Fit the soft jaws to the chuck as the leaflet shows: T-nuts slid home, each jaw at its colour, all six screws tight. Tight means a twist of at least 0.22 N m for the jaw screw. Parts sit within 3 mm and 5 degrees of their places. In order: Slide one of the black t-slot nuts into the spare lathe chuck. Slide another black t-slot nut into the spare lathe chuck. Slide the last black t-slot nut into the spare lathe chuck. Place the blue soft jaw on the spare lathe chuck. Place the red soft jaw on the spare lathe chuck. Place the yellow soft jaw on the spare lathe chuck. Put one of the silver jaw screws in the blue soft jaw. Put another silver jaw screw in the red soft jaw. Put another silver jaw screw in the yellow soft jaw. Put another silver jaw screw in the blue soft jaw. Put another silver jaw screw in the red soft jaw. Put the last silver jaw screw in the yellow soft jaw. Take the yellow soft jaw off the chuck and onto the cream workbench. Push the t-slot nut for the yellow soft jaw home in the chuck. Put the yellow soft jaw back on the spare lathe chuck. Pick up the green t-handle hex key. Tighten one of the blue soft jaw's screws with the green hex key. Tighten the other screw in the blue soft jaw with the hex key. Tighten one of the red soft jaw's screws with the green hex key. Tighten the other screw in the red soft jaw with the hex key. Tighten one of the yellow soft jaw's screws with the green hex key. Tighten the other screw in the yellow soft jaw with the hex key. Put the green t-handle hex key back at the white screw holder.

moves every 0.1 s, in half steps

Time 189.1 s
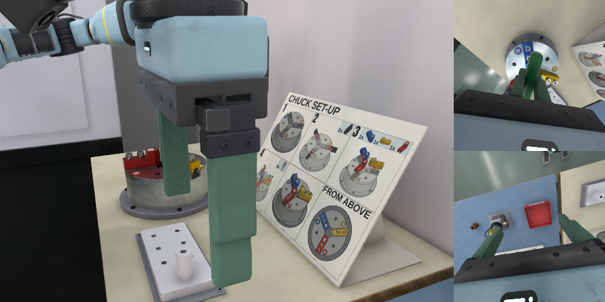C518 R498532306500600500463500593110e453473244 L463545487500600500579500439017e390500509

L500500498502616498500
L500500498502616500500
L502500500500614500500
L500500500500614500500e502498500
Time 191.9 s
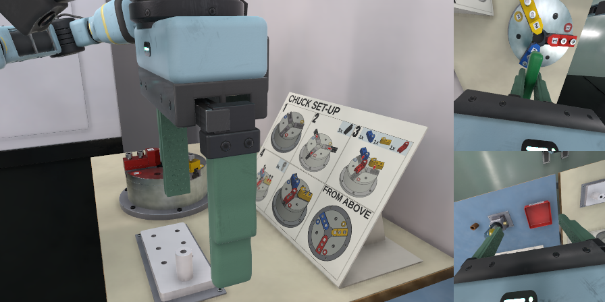C518 R498532306500600500463500593110e453473244 L463543487500600500405500467017e390501509

L500498500498384500500
L500500500498384502500e502494500
L500500502498384500500
L502500502500384500500
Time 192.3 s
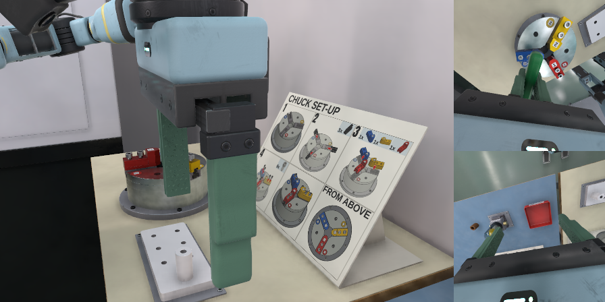C518 R498532306500600500463500593110e453473244 L463543487500600500466500406017e390500509

L500498500500386500500
L500500500498386500500e500494500
L500500502498384500500
L498498502498384502500
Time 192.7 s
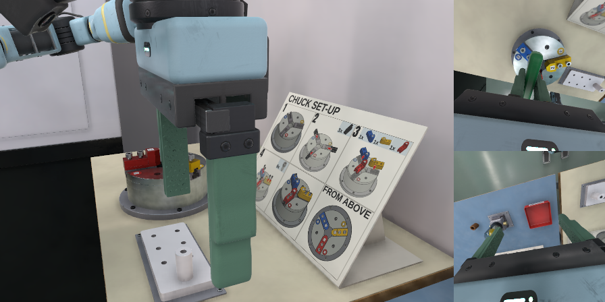C518 R498532306500600500463500593110e453474244 L463543487500600500551500414017e390500509

L498498500500384502500
L500500500500384500500
L500500500500386500500e498492498
L498500500498384500500
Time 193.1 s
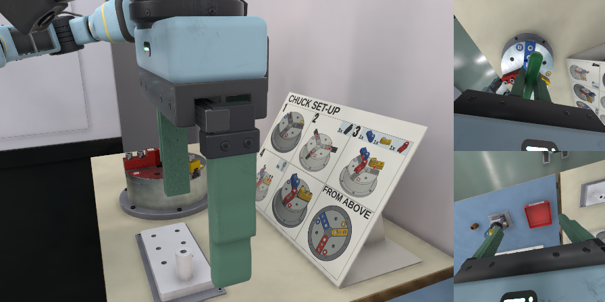C518 R498532306501600500463500593110e453473244 L463543487500600500599500485017e390499509

L500500500498384500500
L498506500498384502500
L500504500500392500500
L500504498500434500500
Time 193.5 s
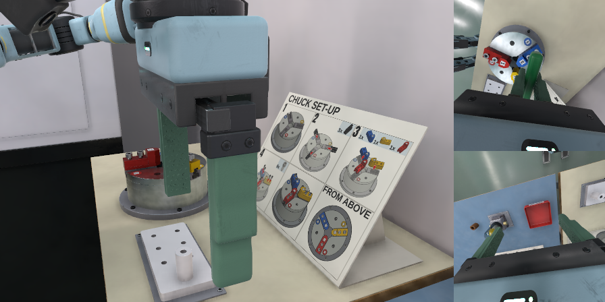C518 R498532306500600500463500593110e453473244 L463544487500600501579500562017e389499509

L500504498498478500500
L500506500
L500508502500500500500
L500508500
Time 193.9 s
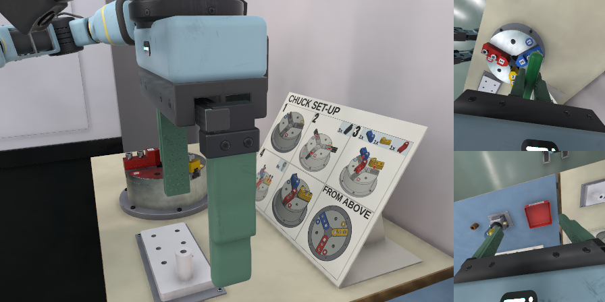C518 R498532306500600500463500593110e453473244 L463545487500600500576500565017e389500509

hold
hold
hold
L500498500500548500500e498494500
L500498500500598500500
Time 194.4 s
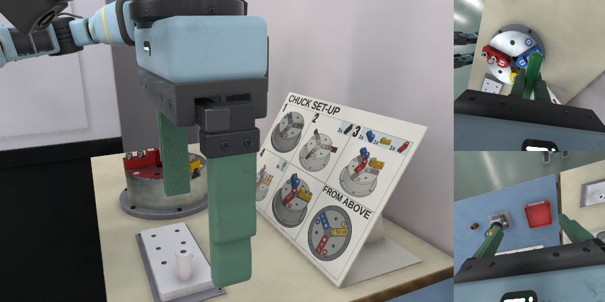C518 R498532306500600500463500593110e453473244 L463545487500600500585500553017e389500509

L500498500500614498500
L502498500502616498500
L502498498502616500500e502498500
L502498498502614500500
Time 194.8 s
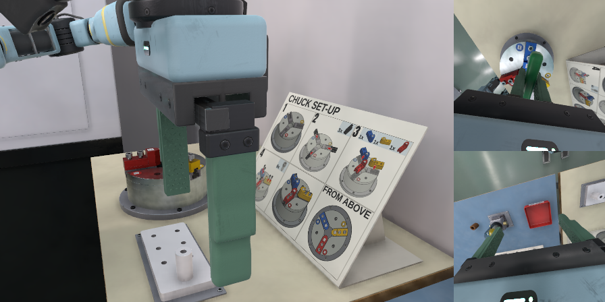C518 R498532306500600500463500593110e453473244 L463546487500600500595500468017e389500509

L500498500500614500500
L500498500500616498500
L500498498500616498500e500498500
L500498498502616500500
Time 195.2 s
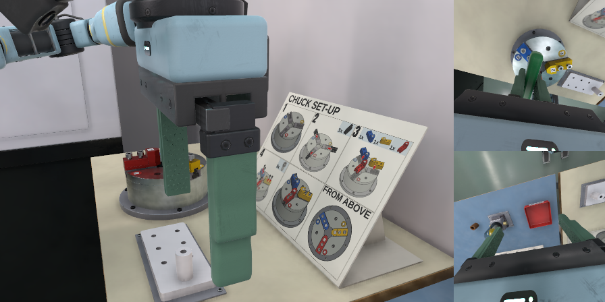C518 R498532306500600500463500593110e453473244 L463546487500600500535500406017e389501509

L500498498502616500500
L500498498500616500500
L500498500500616500500
L500498500500616500500e500496500
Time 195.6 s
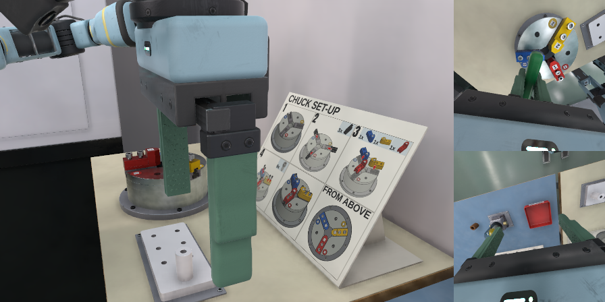C518 R498532306500600500463500593110e453473244 L463546487500600500449500414017e390502509

L500500498500614500500
L500500498502614500500
L500500498502616500500
L498500500500616500500
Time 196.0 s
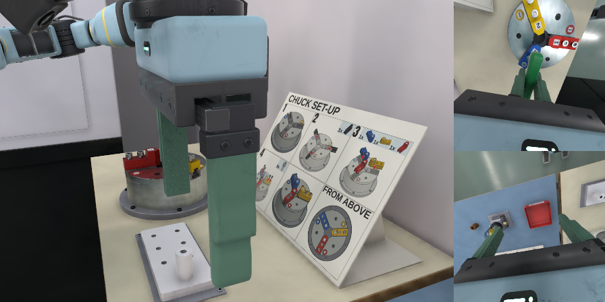C518 R498532306500600500463500593110e453473244 L463546487500600501401500484017e390502509

L498500500500616498500e496498501
L498500500500616500500
L500500500500614500500
L500500500500614500500
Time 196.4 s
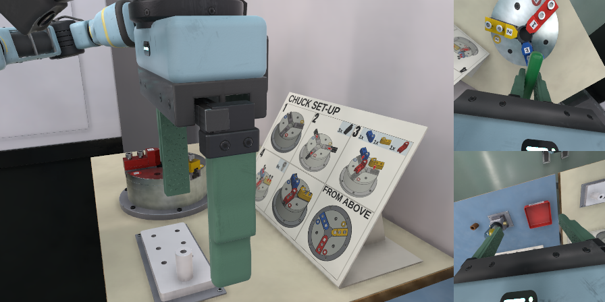C518 R498532306500600500463500593110e453473244 L463546487500600500425500566017e389502509

L500500500500616500500e500498500
L500498500502608500500
L500490500500566500500
L500480500500514500500
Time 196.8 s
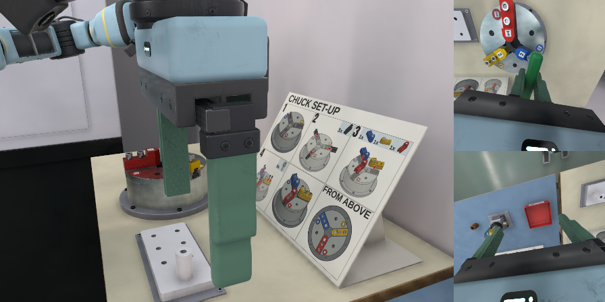C518 R498532306500600500463500593110e453473244 L463545487500600500488500599017e390502509

L500482498500454500500
L500494498500408500500
L500502500498390500500
L500500500498386500500e498494500
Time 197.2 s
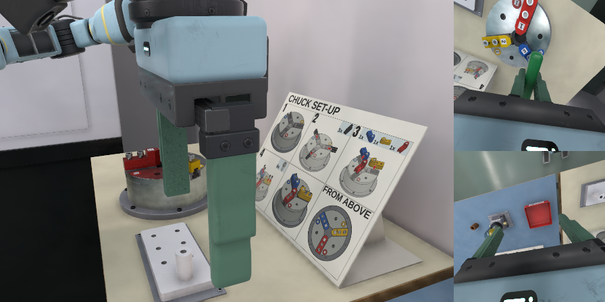C518 R498532306500600500463500593110e453473244 L463543487500600500437500577017e390502509

L500500500500384500500
L502498500500384500500
L502500500498384500500
L502500500498386500500e500496500
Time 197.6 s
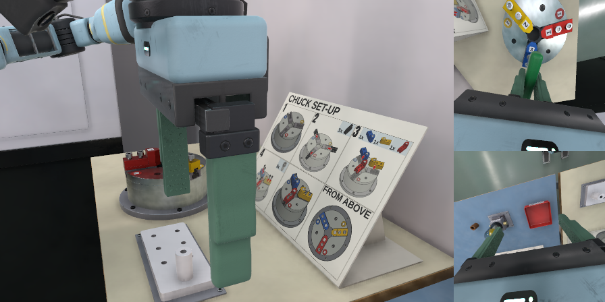C518 R498532306500600500463500593110e453473244 L463543487500600500400500499017e390501509

L500500500500386500500
L500498500500384500500
L500498500498384500500
L500500500498384500500e500492498
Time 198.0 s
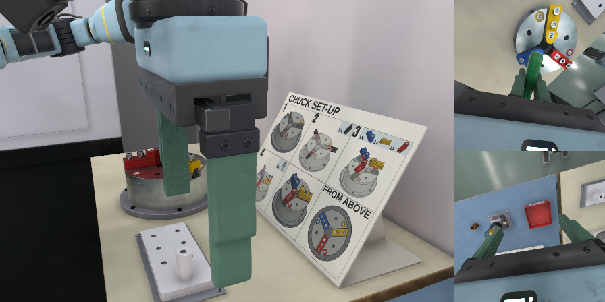C518 R498532306500600500463500593110e453473243 L463543487500600500437500422017e390501509

L500500502500384500500
L500498502500386500500
L500502500498386500500
L500498500498384500500
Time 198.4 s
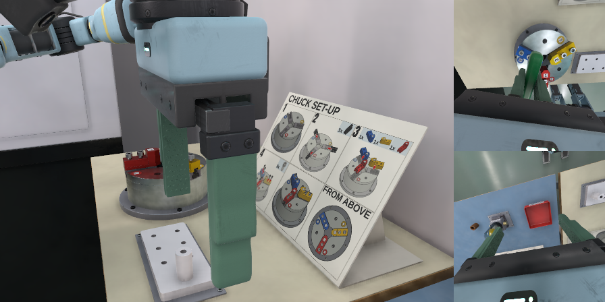C518 R498532306500600500463500593110e453473244 L463543487500600500520500402017e390500509

L500498500498384500500e500492500
L500500500498384502500
L498500500500384502500
L498498502500384500500
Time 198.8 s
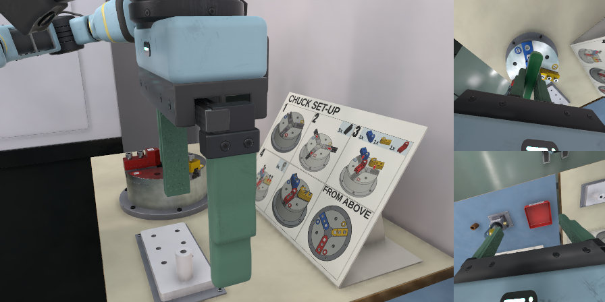C518 R498532306500600500463500593110e453473244 L463543487500600500589500454017e390499509

L498500500500384500500
L500502500498386500500e498494500
L500502500498386500500
L498502500498392500500
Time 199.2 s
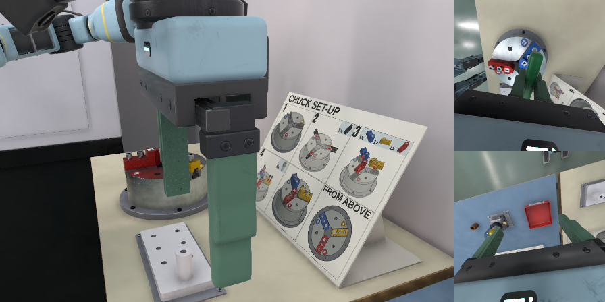C518 R498532306500600500463500593110e453473244 L463544487500600500592500540017e389498509

L500504500500434500500
L500506500500478500500
L500508500
L500508500
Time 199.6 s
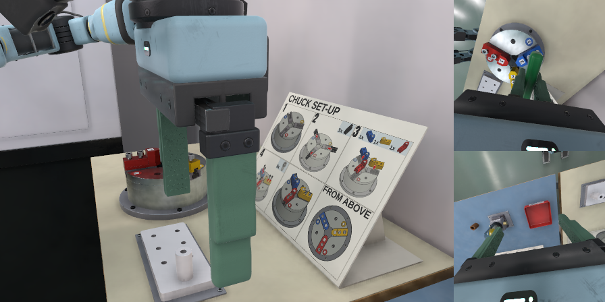C518 R498532306500600500463500593110e453473243 L462545487500600500576500565017e389499509

L500506500500500500500
hold
hold
L500500500500548500500
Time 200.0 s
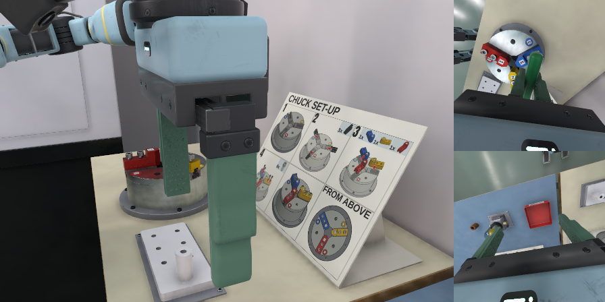C518 R498532306500600500463500593110e453473243 L463546487500600500576500565017e389499509

L502500500502598500500e502498500
L502500500502614500500
L502500500502614500500
L500500500500614498500
